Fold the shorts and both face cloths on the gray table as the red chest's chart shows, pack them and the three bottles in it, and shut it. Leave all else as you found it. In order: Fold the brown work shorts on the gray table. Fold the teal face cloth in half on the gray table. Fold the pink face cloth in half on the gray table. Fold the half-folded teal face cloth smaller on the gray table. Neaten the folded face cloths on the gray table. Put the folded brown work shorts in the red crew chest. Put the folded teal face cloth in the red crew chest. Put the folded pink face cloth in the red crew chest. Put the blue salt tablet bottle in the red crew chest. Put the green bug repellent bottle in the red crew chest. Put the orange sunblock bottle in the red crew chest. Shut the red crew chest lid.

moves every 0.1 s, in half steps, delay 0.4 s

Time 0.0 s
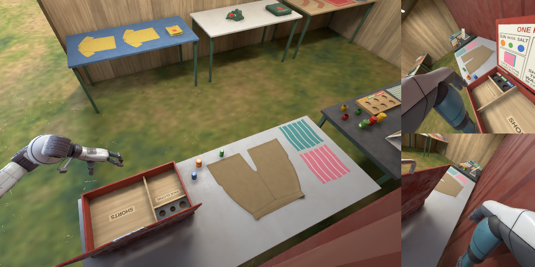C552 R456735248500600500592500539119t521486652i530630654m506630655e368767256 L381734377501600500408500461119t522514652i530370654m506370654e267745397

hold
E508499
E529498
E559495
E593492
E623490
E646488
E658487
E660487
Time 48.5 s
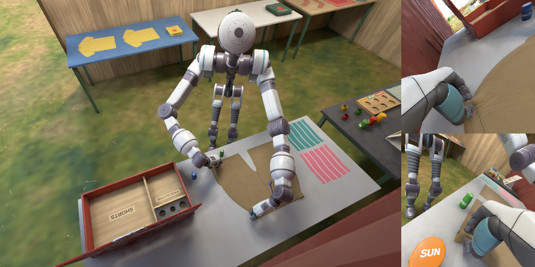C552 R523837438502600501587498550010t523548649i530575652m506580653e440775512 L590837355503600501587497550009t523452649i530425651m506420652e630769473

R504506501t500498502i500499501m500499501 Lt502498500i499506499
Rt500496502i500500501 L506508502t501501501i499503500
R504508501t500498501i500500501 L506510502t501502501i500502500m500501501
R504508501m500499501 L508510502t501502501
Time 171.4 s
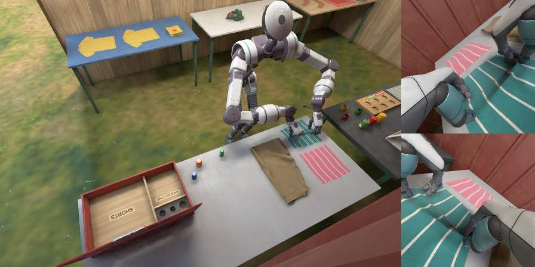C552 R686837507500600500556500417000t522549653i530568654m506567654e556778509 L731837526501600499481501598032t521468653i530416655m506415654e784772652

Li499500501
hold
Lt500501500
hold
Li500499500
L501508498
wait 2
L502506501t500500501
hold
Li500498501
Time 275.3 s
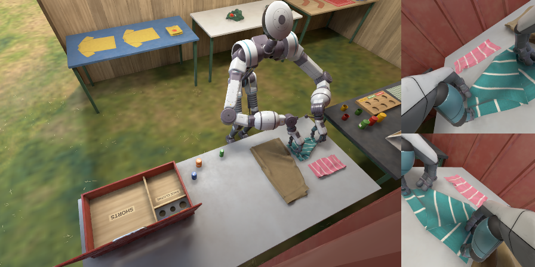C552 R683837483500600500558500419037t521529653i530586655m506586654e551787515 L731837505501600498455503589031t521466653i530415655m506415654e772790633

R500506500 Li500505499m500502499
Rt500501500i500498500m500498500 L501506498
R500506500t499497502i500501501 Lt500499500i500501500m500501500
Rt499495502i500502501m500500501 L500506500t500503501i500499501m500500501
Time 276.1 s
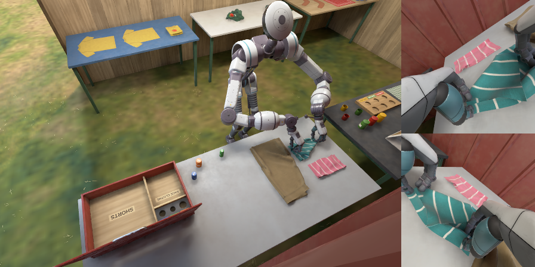C552 R683837483500600500558500419014t522544651i530577653m506580653e551787515 L731837505501600498455503589017t522458651i530423653m506418653e772790634

Rt500496501i500502501 Lt500504501
Rt499495501m500500501 Lm500501500
Lt500503501m499500500
Rt499495502 L502508501t500499500i500501500m500501500
Rt500495502i500502501m500500501 Lt500495499i500503499m500502499
Rt500498501i500501501m500499500 Lt500492498i500505499m500503499
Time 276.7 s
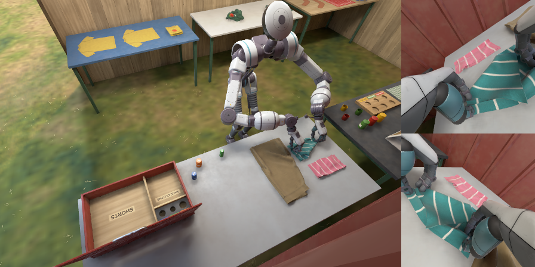C552 R683837483500600500558500419018t522540652i530578654m506580654e552787515 L731837505501600498455503589019t522459652i530422654m506418654e772790633

Rt500502500i500498500 Lt501487496i500509497m500505498
R498508499t501509498i500494498m500496499 Lt501488496i500508498
Rt501513496i500491497m500495498 Lt501493498
Rt501510497i500494498m500496499 L500506500t500497499i500503500m500501500
Rt500502499i500499500m500499500 Lt500498500i500502500
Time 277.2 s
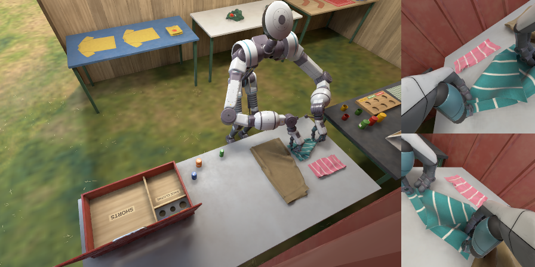C552 R683837483500600500558500419020t521538653i530579655m506579654e552787515 L731837505501600498455503589007t522451650i530427653m506421653e772790634

Rt500497501i500502501m500501501 Lt500499500i500501500m500500501
Rt499495502m500502501 L500508500t500502501i500499501
R500506500i500503501 Lt500503501i500498501m500499501
R501508498t499496501 Lt499504502i500497501
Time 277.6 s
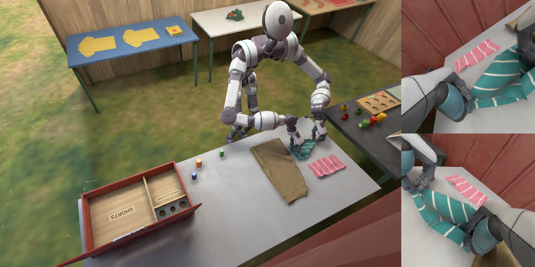C552 R683837483500600500558500419004t522549650i530572652m506574653e551787515 L731837505501600497455503589003t523449650i530429652m506424652e772791634

Lt499505502m500499501
Rt500496501i500502501
R500508500t500498501 Lt500504501
Rt500502500i500499500m500499500 Li500499501
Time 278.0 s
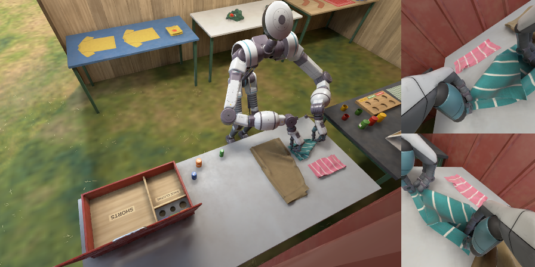C552 R683837483500600500558500419009t522545651i530573653m506575653e551787515 L731837505501600497455503589005t522451651i530428653m506423654e772791634

Rt500506499i500497499m500498500
L500508500t500502501m500501500
Rt500504499 Lt500502501
Rt501500500i500499500
Rt500497501i500501501 Lt500503501
Rt500496501i500502501m500501501 Li500498501
Rt499495501i500503501 Lt499504501
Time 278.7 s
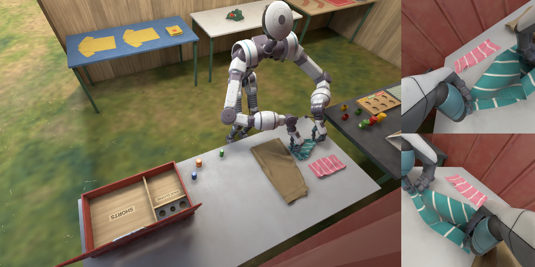C552 R683837483500600500558500419003t522549651i530571653m506574653e551787516 L731837505501600497455503589006t522452651i530428653m506423654e772791634

hold
Lt500503501
Rt500503500i500499500m500499500 Lt500498500i500501500m500501500
Rt501509498i500495499m500497499 L500508500t501492498i500505498m500503499
Rt501512497i500493498m500496499 Lt501488496i500507497m500505498
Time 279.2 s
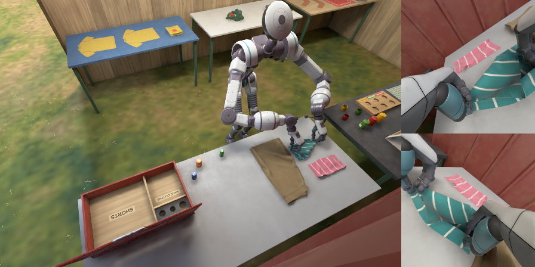C552 R683837483500600500558500419006t522546651i530572653m506574653e551787516 L731837505501600497455503589007t522453652i530428654m506423654e772791634

Rt501510497 Li500507498
R500506500i500494498m500496499
Rt500509497 Lt501491497
Ri500493498 Lt501490497
Lm500501500
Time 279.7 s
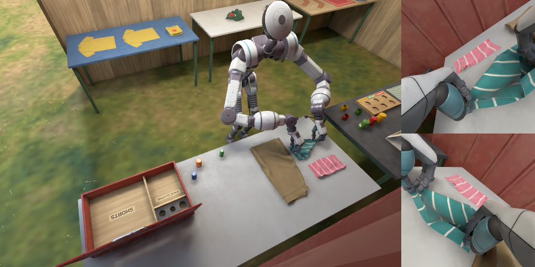C552 R683837483500600500558500419000t523550651i530570653m506572653e551787516 L731837505501600497455503589001t522449651i530429653m506427653e772791634

hold
R500502500m500496499 L500502500i500508497
R500498500t500510497 L500498500t501490496m500501500
R502490501 L497490501
R501480503i499492498 L497482501
R500474504t501510497m500499500 L497476501
R500474504i499491497m500499500 L499474502
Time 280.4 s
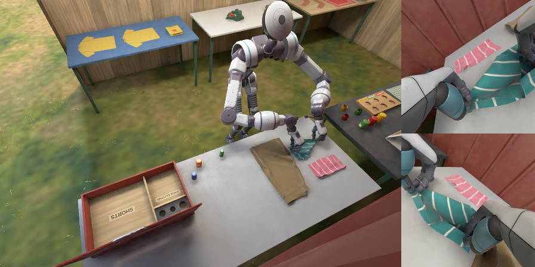C552 R683837483500600500558500419000t522551651i530570653m506569653e551787515 L731837505501600497455503589000t522449651i530429654m506429652e772791634

R501474503i500490497m500498500 L498474503
R502474501t502511496 L499474502
R502476501 L497476501
R501478503i500490496m500498499 L497478501
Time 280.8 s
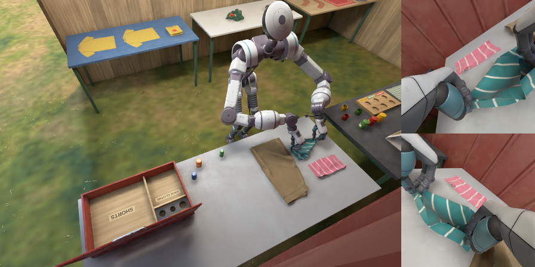C552 R683833484500600500558500419000t522552651i529570654m506568653e552786515 L731833505501600498455503589000t522449651i530430654m506430652e772789633

R500482504 L497482501
R501486503 L499486502
hold
hold
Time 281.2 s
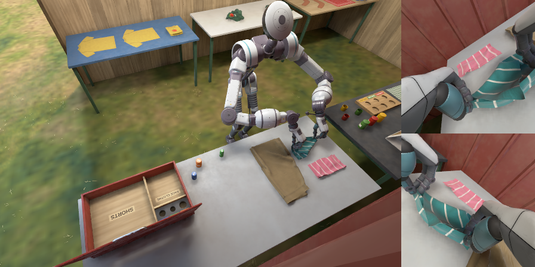C552 R683828484500600500558500419000t522552652i530570654m506567653e552785514 L731828506501600497455503589000t522449651i530430654m506430652e773788633

L500500500
hold
hold
R500494500e500490496 L500494500
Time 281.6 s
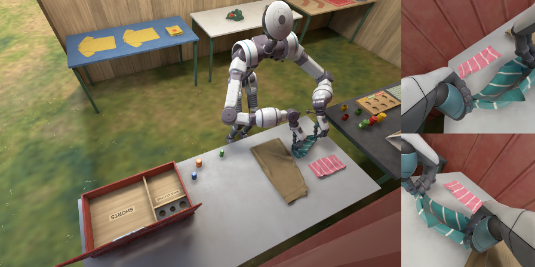C552 R683825485500600500558500419000t522552651i530570654m506566652e552784513 L730825506501600498455503589000t522449651i530430654m506430652e773788632

R500486500 L500486500
R500476500500502500500 L500478500500502500500
R499474502 L499474502
R499468502 L501468503502502501500e510482494
R498464503 L501464503502502501500e511480492
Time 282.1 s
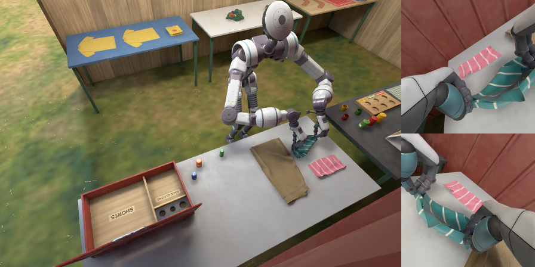C552 R684825485500600500558500419000t522552651i530570654m506566652e552783513 L730824506501600498455502589000t522449651i530430654m506430652e773787632

R499460506 L500460504e510480494
R499456506 L499456506500502500500
R500452509 L498452508500502500500
R498454512 L499454511502502501500
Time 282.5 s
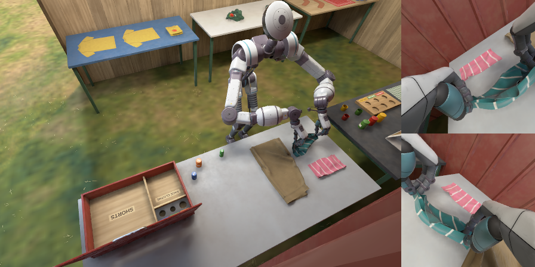C552 R683818485500600500557500418000t522552651i530570654m506566652e553781511 L730818506501600498456502590000t522449651i530430654m506430652e775784631

R498450515 L498452512502502501500
R497448517e508476486 L500448516
R499448522502502501500e508476486 L497448521500504500500
R498448524e510478487 L497448526
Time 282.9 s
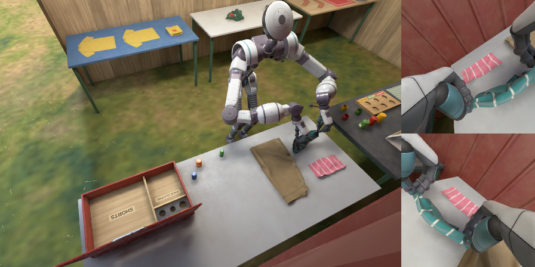C552 R683808487500600500557500418000t522552651i530570654m506566652e553777510 L730809508500600498457502590000t522449651i530430654m506430652e777780630

R498448529e510482490 L498448529502504501500
R496452532500500500500e509484492 L497450530
R496452535e509484492 L496452535
R495454538e512484491 L495454536502502501500
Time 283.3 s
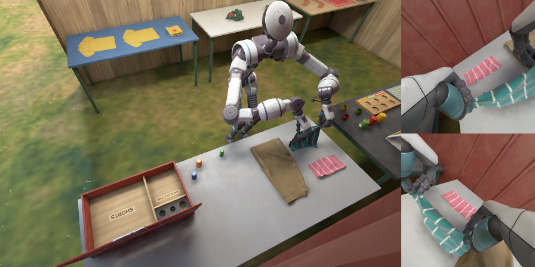C552 R682798491500600500557500418000t522552651i530570654m506566652e555773507 L729798512500600498459502591000t522449651i530430654m506430652e779776631

R495458541e514486492 L496458539
R494462543e514486492 L495460541
R494462543 L494462543501502498500
R493466544502502501500 L493468544
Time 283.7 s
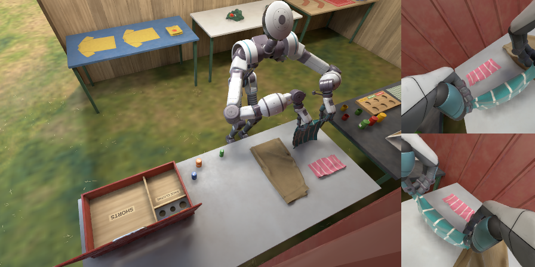C552 R682788498500600500557500418000t522552651i530570654m506566652e557770505 L729788519500600499460501592000t522449651i530430654m506430652e782771634

R494470543 L496470544502504501500
R496472544 L496472544
R496476544499500502500 L497476542
R495478541e513472489 L494480540502502501500e511476525
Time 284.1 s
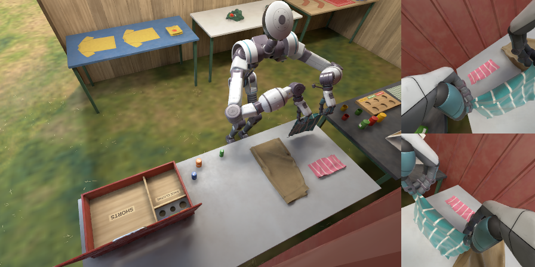C552 R680780507500600500556500417000t522552651i530570654m506566652e559767504 L728780528501600499462501592000t522449651i530430654m506430652e785767638

R495482538e503454483 L495482536
R495482534e499444481 L496482535
R496488532e502454485 L496486532
R496488528e502462488 L496488528
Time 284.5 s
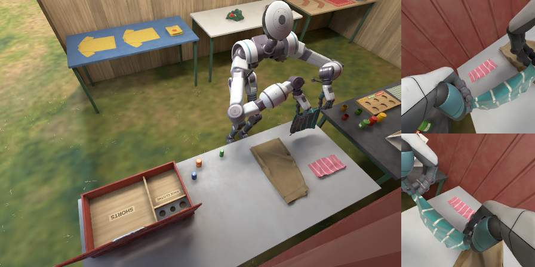C552 R679776515500600500556500417000t522552651i530570654m506566652e562767503 L727776536500600499463501593000t522449651i530430654m506430652e786765642

R498490524e503470490 L499492522
R498492520e502474492 L498494520
Re500482496
hold
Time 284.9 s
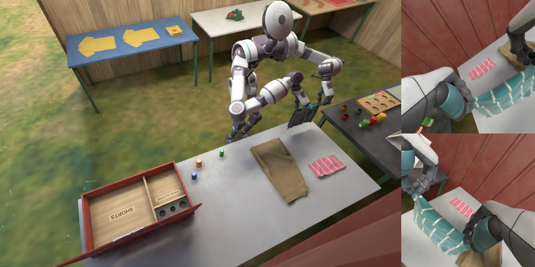C552 R678773522500600500556500417000t522552651i530570654m506566652e563757500 L726773543500600500463500593000t522449651i530430654m506430652e788760648

L500500500
hold
R500500500
hold
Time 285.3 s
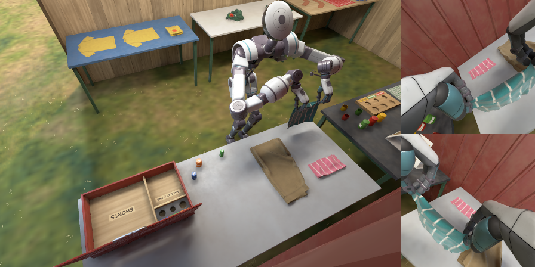C552 R678771525500600500556500417000t522552651i530570654m506566652e564752498 L725771546500600500463500593000t522449651i530430654m506430652e789759650

hold
hold
hold
hold
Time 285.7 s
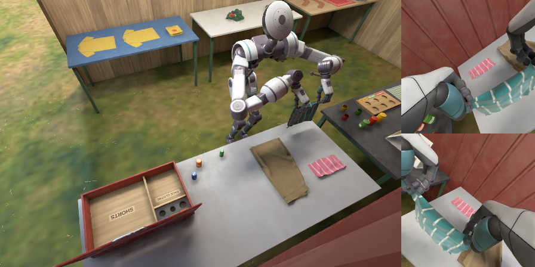C552 R678771525499600500556500417000t522552651i530570654m506566652e564751498 L725771546500600500463500593000t522449651i530430654m506430652e789758650

hold
hold
hold
hold
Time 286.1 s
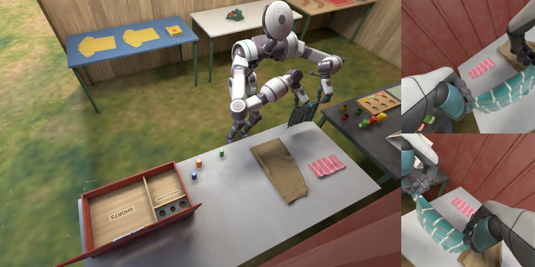C552 R678771525499600500556500417000t522552651i530570654m506566652e564751498 L725771546500600500463500593000t522449651i530430654m506430652e789759650

hold
hold
hold
hold
